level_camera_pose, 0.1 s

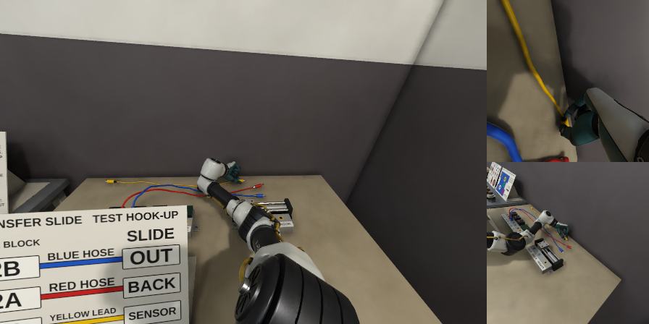R 12 549 731, 71 69 12, -17 0 99, 3, tips 15 34 124, 17 59 126, 6 44 72, -10 40 63, -21 39 57. Base. Head -67 29. Camera 563, 3 52 86, 100 -6 0
R503637433571569512483500599003t500500500i500500500m500500500r500500500l500500500 B500500500 E500500

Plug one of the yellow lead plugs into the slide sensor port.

R503636432571569512483500599000t502522492i503477490m500500497r500500497l501501497 E501500
